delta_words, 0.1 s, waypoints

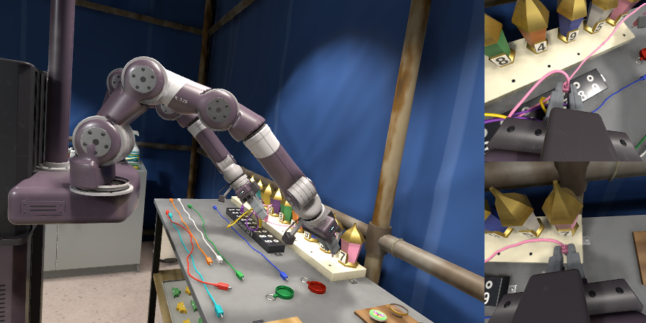R 285 305 778, 58 72 38, 54 1 -84, 11. L 111 303 1003, 69 71 -16, -23 -1 -97, 11. Base. Camera 1223, 1 12 99, 99 -12 0

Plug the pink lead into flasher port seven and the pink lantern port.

R left 1 down 11 away 2 tipaway 0 close 11 L left 2 down 14 ccw 1 close 11 B501500500
